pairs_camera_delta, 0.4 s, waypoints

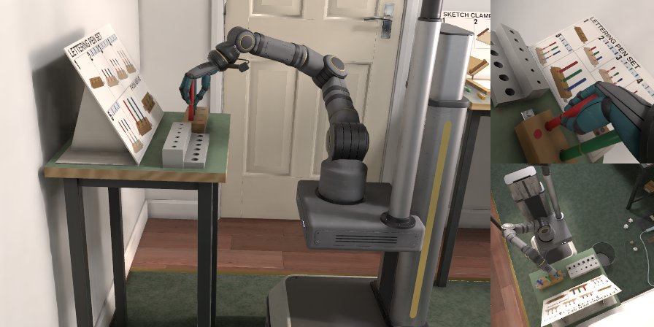R -145 -172 1477, -25 93 26, -87 -10 -48, 7, tips 13 30 104, 18 51 105, 3 48 105. Base. Camera 472, 4 -93 -37

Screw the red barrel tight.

position x=+0 y=+9 z=+1 rotation rx=-1.9 ry=+57.4 rz=+23.0 grip=-7 thumb thumb_x=+1 thumb_y=+12 thumb_z=-4 index index_x=-1 index_y=-9 index_z=-3 middle middle_x=+1 middle_y=-5 middle_z=-2 | base forward=+0 left=+0 turn_left=+0.0
